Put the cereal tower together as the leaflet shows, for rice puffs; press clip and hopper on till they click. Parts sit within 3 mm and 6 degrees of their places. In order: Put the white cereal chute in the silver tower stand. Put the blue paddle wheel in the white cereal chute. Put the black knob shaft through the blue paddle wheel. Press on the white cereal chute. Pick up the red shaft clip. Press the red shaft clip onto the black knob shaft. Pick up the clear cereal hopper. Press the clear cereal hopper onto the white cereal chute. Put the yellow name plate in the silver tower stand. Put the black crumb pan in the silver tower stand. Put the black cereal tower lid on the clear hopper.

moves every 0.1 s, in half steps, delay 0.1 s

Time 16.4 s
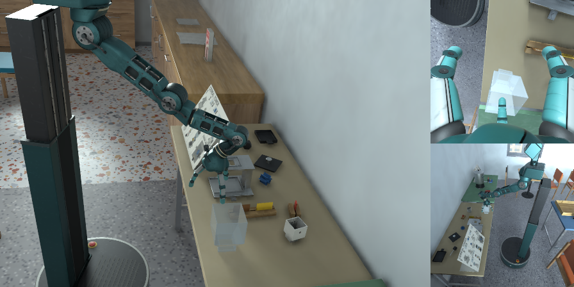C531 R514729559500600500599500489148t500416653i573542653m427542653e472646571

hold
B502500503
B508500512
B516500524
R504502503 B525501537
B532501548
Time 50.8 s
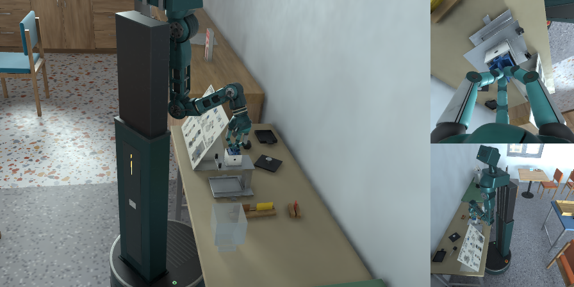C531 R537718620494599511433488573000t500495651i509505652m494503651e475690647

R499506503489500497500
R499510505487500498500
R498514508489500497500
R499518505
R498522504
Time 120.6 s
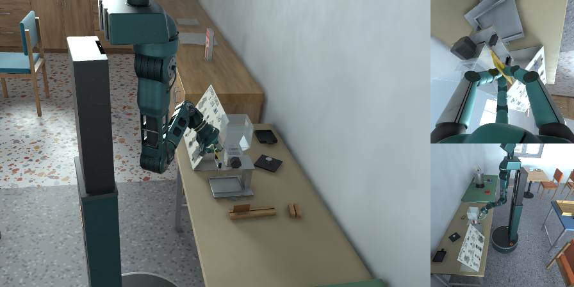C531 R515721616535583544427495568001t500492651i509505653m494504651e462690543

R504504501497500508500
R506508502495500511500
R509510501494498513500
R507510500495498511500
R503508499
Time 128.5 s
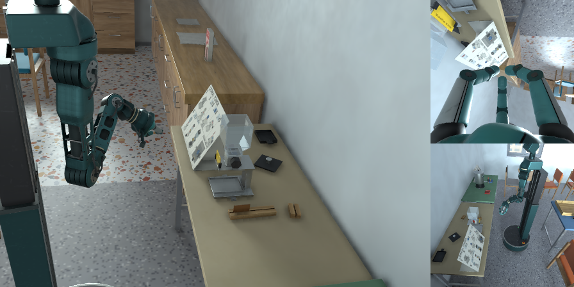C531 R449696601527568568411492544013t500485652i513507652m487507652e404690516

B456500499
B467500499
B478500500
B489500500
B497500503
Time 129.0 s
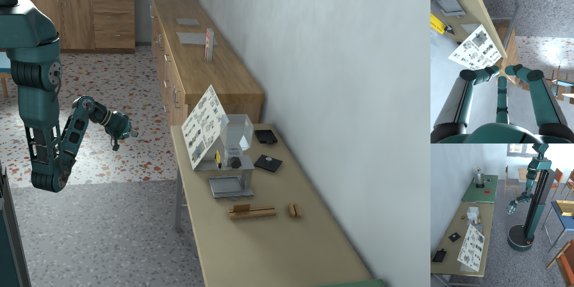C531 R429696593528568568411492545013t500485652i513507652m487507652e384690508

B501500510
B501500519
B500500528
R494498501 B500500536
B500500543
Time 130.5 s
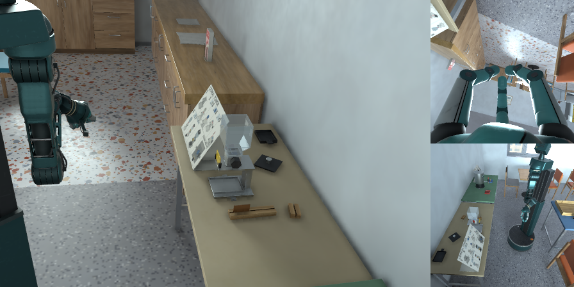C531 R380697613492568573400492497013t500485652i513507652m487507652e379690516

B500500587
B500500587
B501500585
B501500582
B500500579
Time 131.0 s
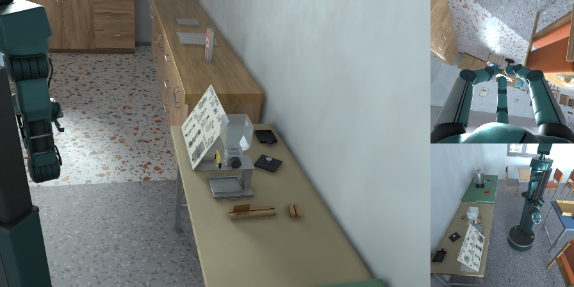C531 R342697611468568566407492463013t500485652i513507652m487507652e375690520

B499500576
B500500571
B500500566
B500500559
B500500553
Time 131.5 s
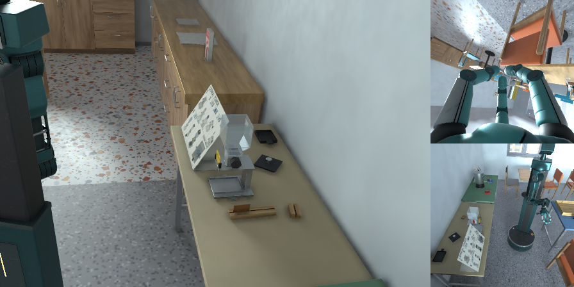C531 R315697601452568555420492440013t500485652i513507652m487507652e371690521

B500500546
B500500539
R502500500 B500500530
B500500522
B500500514
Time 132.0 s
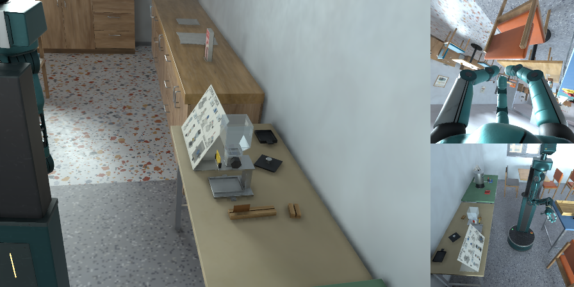C531 R300697591444568547431492428013t500485652i513507652m487507652e368690522

R501500502500502500500
B503500498
B508500492
B514500486
B520499480
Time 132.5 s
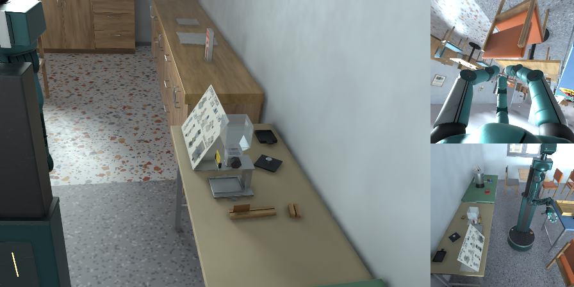C531 R299696592443568546431492428013t500485652i513507652m487507652e367690523

B526499474
B532499471
R501500502 B537499466
B542498460
B547498455
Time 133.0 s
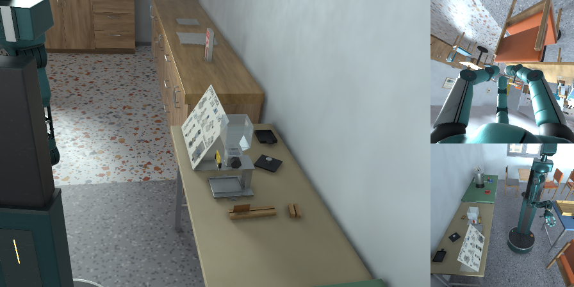C531 R307696612448568551425492435013t500485652i513507652m487507652e369690537

B552498452
B556497448
B560497442
R504500502 B563496440
B567496437
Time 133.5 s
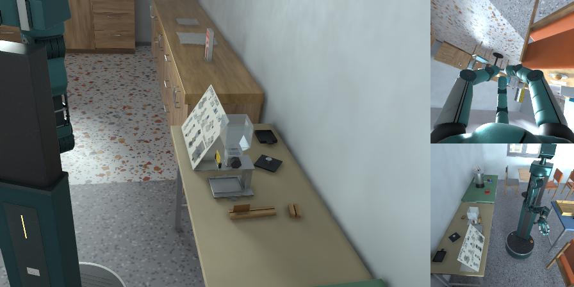C531 R328697649458568560414492449013t500485652i513507652m487507652e375690564

B569496434
B572495432
B574495429
B575495429
B577495428
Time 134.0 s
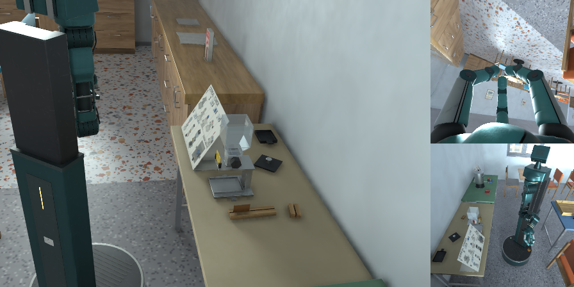C531 R366697690474568568404492472013t500485652i513507652m487507652e391690596

B577494427
B577494427
B576494428
B576494430
B575495431
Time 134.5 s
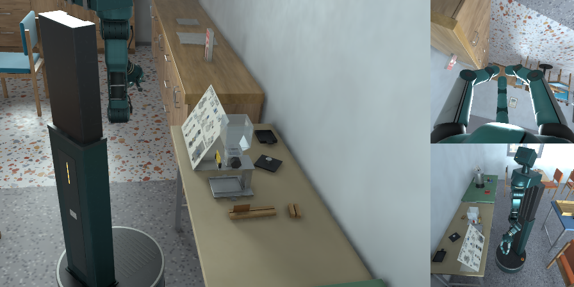C531 R418697724493568573400492499013t500485652i513507652m487507652e417690626

B573495432
B570495433
B568495435
B565496440
B561496443
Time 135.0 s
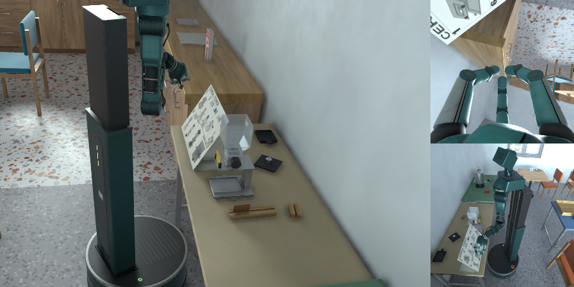C531 R473697742512568572403492524013t500485652i513507652m487507652e447690648

B558496447
B553497451
B549497457
B544498461
B539498466
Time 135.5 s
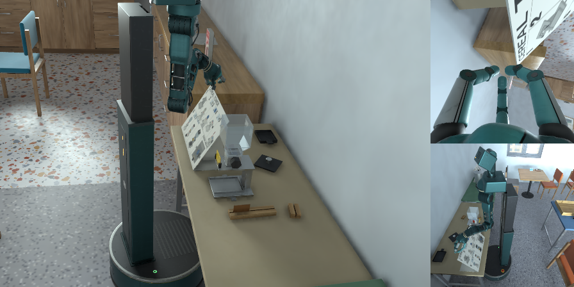C531 R519697745526568568410492542013t500485652i513507652m487507652e475690658

R497500501 B533498472
B529499477
B523499484
R496498500 B517499489
B511499493
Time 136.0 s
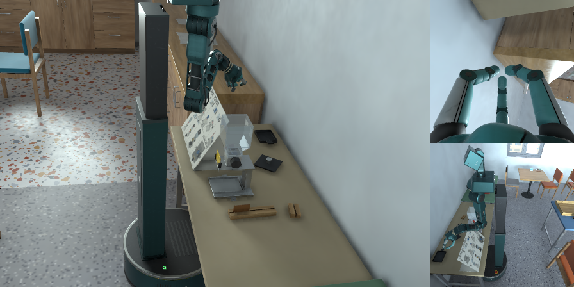C531 R545697743533568565415492552013t500485652i513507652m487507652e491690662

B505499497
hold
hold
hold
hold
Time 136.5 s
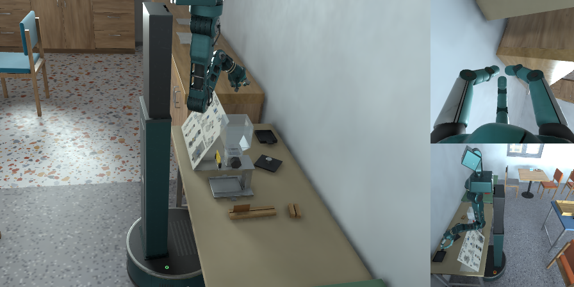C531 R548697743534568565416492553013t500485652i513507652m487507652e494690663

hold
hold
hold
hold
R504506500500506504500 B500500500
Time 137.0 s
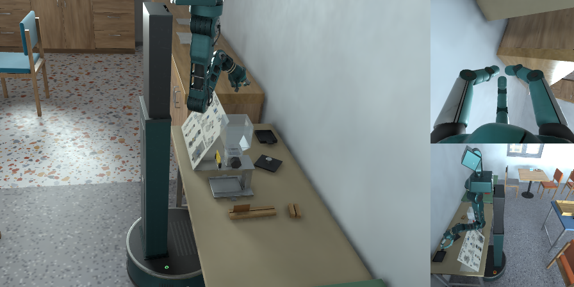C531 R548697743534568565416492553013t500485652i513507652m487507652e494690662

R512514502500516509500
R523528508501532519500
R531542514504544527500
R537556524508556532500
R538564530512564533500
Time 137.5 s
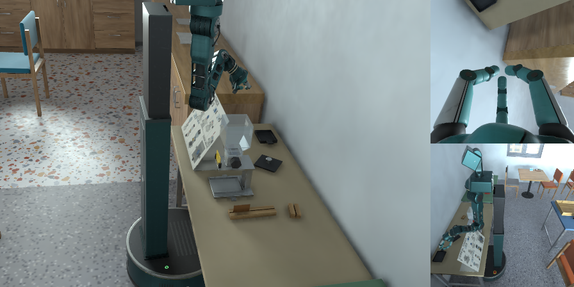C531 R552702744538572558430481569013t500485652i513507652m487507652e497690670

R535566532516568534500
R532564533521570529500
R530564530525572525500
R528562524526572523500
R526558514526572519500
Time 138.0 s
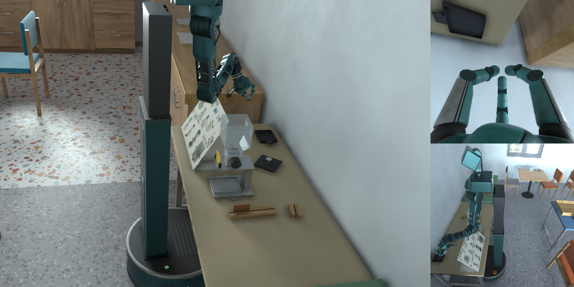C531 R561718752548576545482458589013t500485652i513507652m487507652e505688686

R524554506525572516500
R523548499526572514500
R524542493527574512500
R523538487528574511500
R523534483527574510500
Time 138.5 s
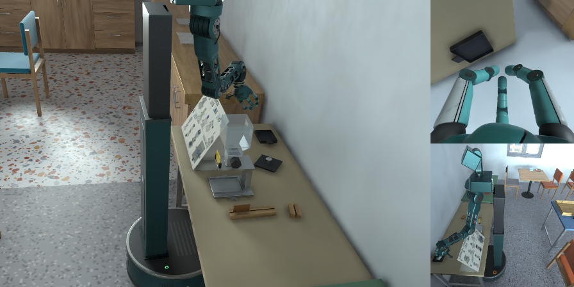C531 R568733753561575525549440563013t500485652i513507652m487507652e510685693

R523528478527574510500
R524526477527574510500
R523524474526574507500
R521520473526574507500
R520516472526574507500
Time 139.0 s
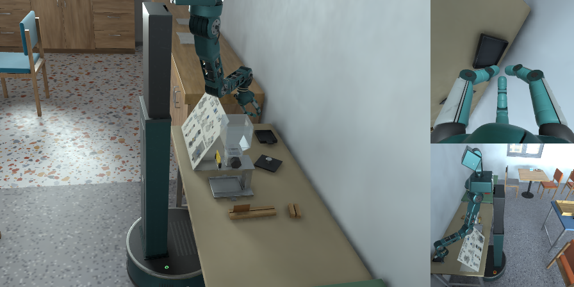C531 R574741747563577499577437503013t500485652i513507652m487507652e514684694

R522516471525574509500
R522514471525574509500
R521514470528574508500
R518514471528574508500
R518514471528574508500
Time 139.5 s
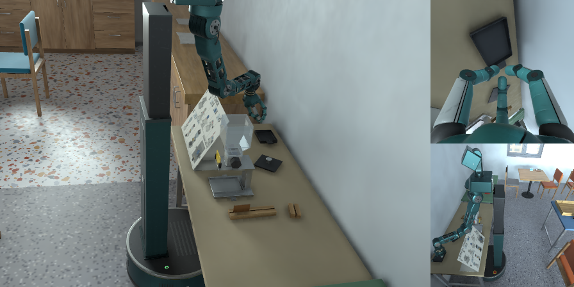C531 R580746739549584479561449440013t500485652i513507652m487507652e518683692

R517514473528574508500
R517516473528572508500
R516516475528572508500
R516516475528572508500
R514518478529572509500
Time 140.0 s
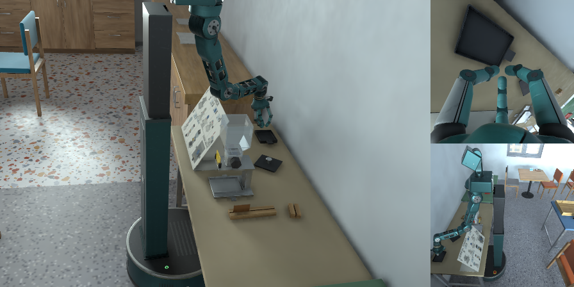C531 R584750732526593475510472405013t500485652i513507652m487507652e520684687

R514522478531572510500
R511526479531572510500
R508526481530570512500
R506526485528562511500
R505524487525554509500
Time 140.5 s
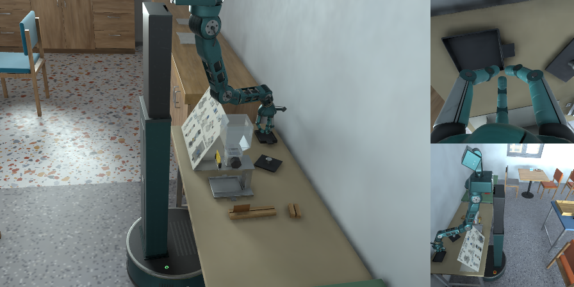C531 R586755727506599490455494411013t500485652i513507652m487507652e520685682

R503518490520540506500
R501510494512524502500
R499506497506510501500
R500502500
hold
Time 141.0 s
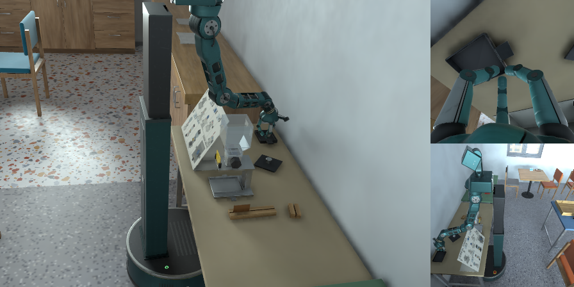C531 R587760725499600507426504433013t500485652i513507652m487507652e518686679

R500498500498500499500
R500500500
hold
hold
R502504501
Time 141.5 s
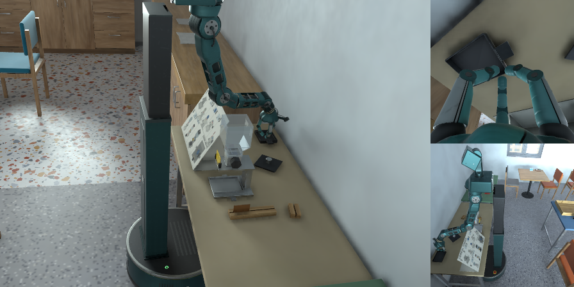C531 R587760725499600507425504434013t500485652i513507652m487507652e519686679

R502510501
R503518504500502500500
R503526504
R503532504502502501500
R502534501
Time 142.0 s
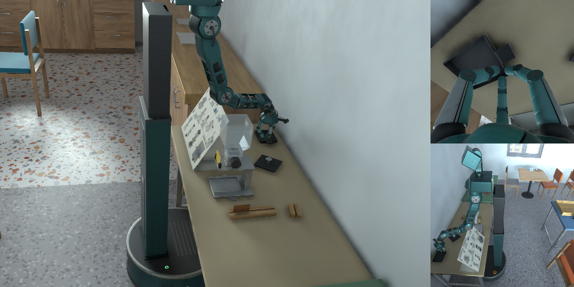C531 R587763726499600507425503434013t500485652i513507652m487507652e520685680

R501528498
R500518500
R500508500
Rm499501501
Rm498501502
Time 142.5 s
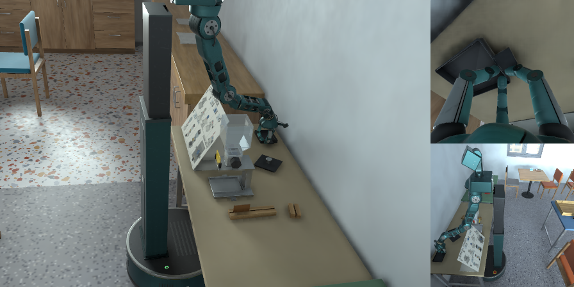C531 R588769726498600508424504435012t500485652i513507652m489507651e523684681

hold
Rt500503500i499499501m500500502
Rt500505500i497498501m503498501
Rt500505500i496498500m504498500
Rt500505500i495497500m505497500
Rt500505500i499499500m501500500
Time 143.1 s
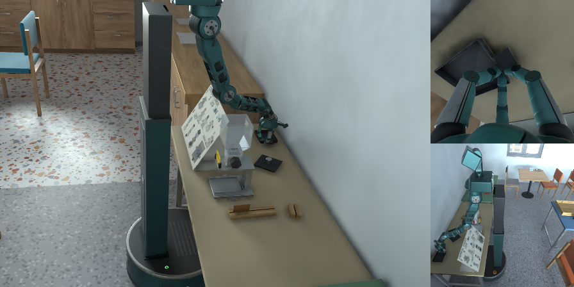C531 R588769726498600507424504435005t500489653i511506653m492505653e523684681

Ri498499499m501499500
Rt500513492i481489488m517490488
Rt500525482i467481472m532482472
Rt500533473i459476457m539478458
Rt500531474i460477458
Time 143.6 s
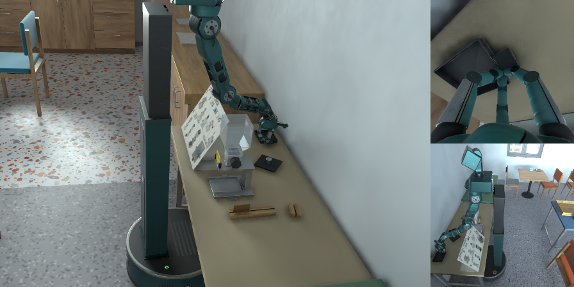C531 R587770726498600507424504435000t500494652i509505652m495503651e523684681

Rm537479460
Rt500530475
Ri461477459
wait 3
R500498500
hold
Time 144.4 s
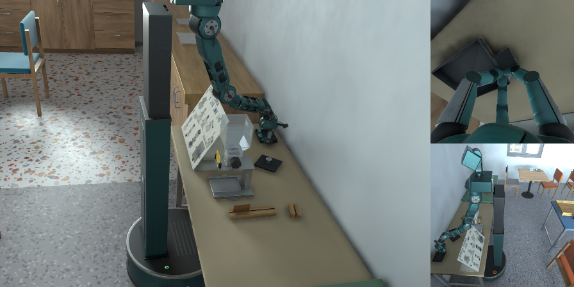C531 R587770726498600507424504435000t500494651i509505652m495503651e523684681

hold
hold
R500494500
R500482500e500482500
R500464500e500464500
R502452501e500454500
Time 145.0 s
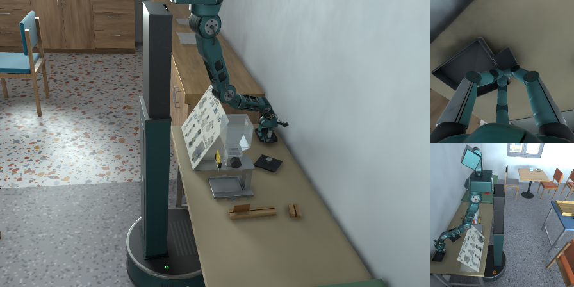C531 R587767726498600507424503435000t500494651i509505652m495503651e523684681

R500452500e498458499
R500458500e498458499
R500470500e502462501
R500488500
hold
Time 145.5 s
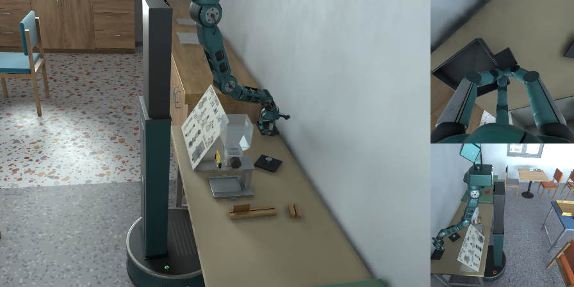C531 R588757726498600507424504435000t500494651i509505652m495503651e523672681

hold
hold
hold
R496492491504502502500
R493484478508506506500
R489470458513510509500
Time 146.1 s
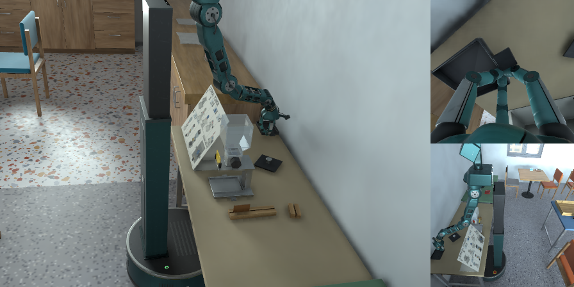C531 R588757726498600508424504435000t500494651i509505652m495503651e522672681

R487454441518512512500
R482440424522514510500
R481432417522514505500
R483430414518512501500
R487430414510512494500
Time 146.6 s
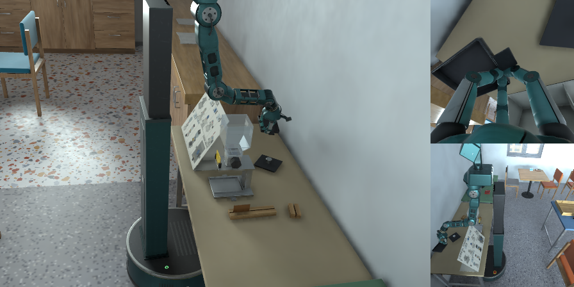C531 R584746712492597523418507443000t500494651i509505652m495503651e510676670

R488434412504512488500
R490436408499514486500
R491438407495516484500
R492442405491518484500
R493444403487522482500
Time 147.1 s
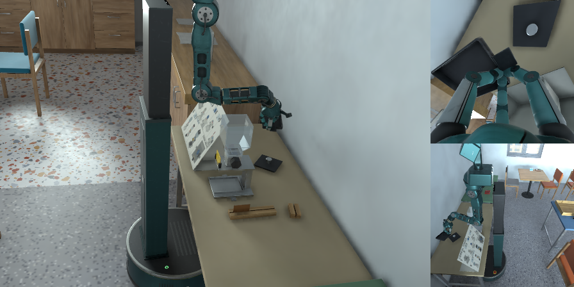C531 R581726687506596529413519455000t500494651i509505652m495503651e496678666

R494446401484524483500
R491448402482526483500
R491450402482530483500
R490450401482532483500
R490450401482532483500
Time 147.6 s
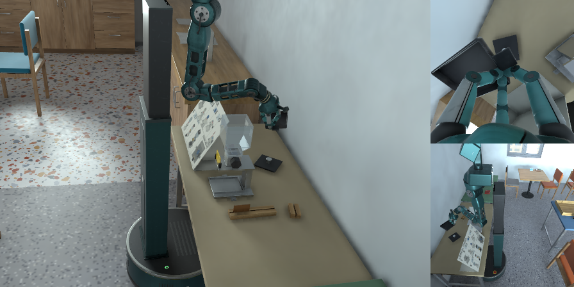C531 R579712662526596513408529472000t500494651i509505652m495503651e487677669

R488450400481532485500
R488450400481534485500
R487450402483534486500
R483450405483534486500
R479450405483536486500
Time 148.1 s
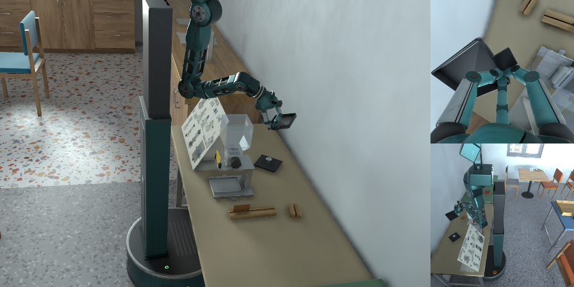C531 R576699635540591489408539494000t500494651i509505652m495503651e484677672

R472454405484536487500
R464458406486536488500
R457460407486538488500
R449466409488540489500
R443472412490540490500
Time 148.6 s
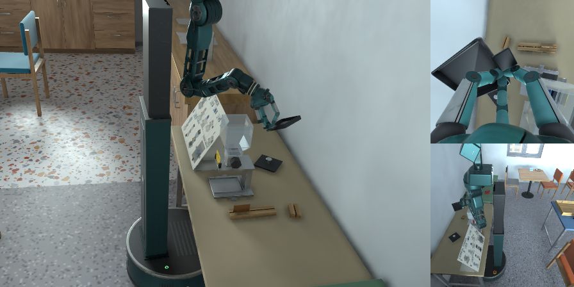C531 R568687610542583464415550517000t500494651i509505652m495503651e486677675

R436478416491540491500
R430486419493540492500
R423496424497540494500
R417506430500540496500
R413516437503540495500
